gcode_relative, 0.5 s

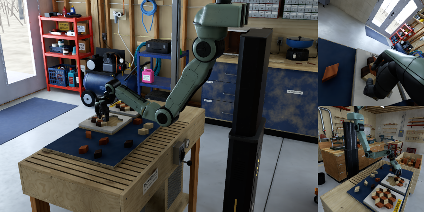R 716 -95 72, -2 0 -100, 88 -48 -2, 18, tips 22 30 129, 23 81 131, 8 53 79, -14 50 70. Base. Camera -304 1361 827, 39 -85 -36, -91 -41 0

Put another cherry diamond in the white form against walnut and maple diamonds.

G91 G1 X-63.5 Y94.4 Z6.6 A-0.2 B-0.9 C22.2 S21.6
M100 (thumb) 1.0 0.1 0.0
M100 (middle) 0.0 0.3 5.8
M100 (ring) 0.7 -1.1 6.5
